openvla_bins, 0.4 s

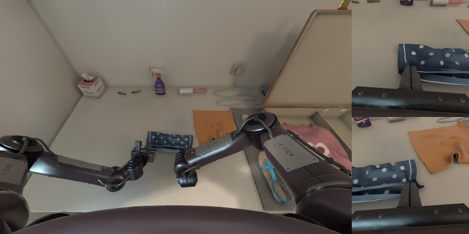R 72 186 729, 12 -28 95, 99 11 -9, 1. L -149 160 747, 12 -28 95, 99 12 -9, 2. Base. Head 0 52. Camera 724, 0 -62 -79

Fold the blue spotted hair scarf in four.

127 134 129 132 129 128 0 127 134 129 132 128 127 0 128 128 128 128 128
